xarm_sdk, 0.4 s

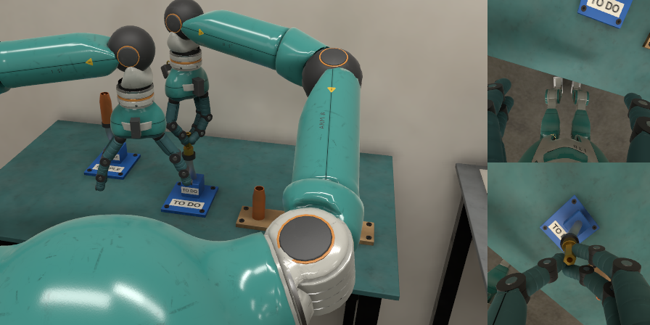R 560 -68 997, -1 0 -100, 61 -79 -1, 0, tips 0 -10 145, 12 12 147, -12 0 142. L 409 6 993, 0 0 -100, 0 -100 0, 126, tips 0 75 145, 12 -74 147, -12 -74 147. Base. Camera -417 -122 1502, 86 -5 -50, -5 -100 1
right.set_servo_cartesian([560.1, -68.0, 997.4, -179.5, 0.4, 37.7])
right.set_gripper_position(0)
right.move_thumb(0.0, -9.8, 144.8)
right.move_index(11.5, 11.8, 146.6)
right.move_middle(-11.5, -0.3, 142.5)
left.set_servo_cartesian([409.0, 5.8, 992.9, 180.0, 0.0, 0.1])
left.set_gripper_position(850)
left.move_thumb(0.0, 75.1, 145.4)
left.move_index(11.5, -74.0, 146.6)
left.move_middle(-11.5, -74.0, 146.6)
base.move(0.0, 0.0, 0.0)

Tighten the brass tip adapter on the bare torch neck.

right.set_servo_cartesian([560.1, -64.4, 998.5, -180.1, 0.6, -15.9])
right.move_thumb(0.0, 4.5, 137.9)
right.move_index(11.5, -1.4, 141.5)
right.move_middle(-11.5, -1.9, 141.4)
left.set_servo_cartesian([409.1, 5.5, 992.6, 180.0, 0.0, 0.1])
base.move(0.0, -0.1, 0.0)
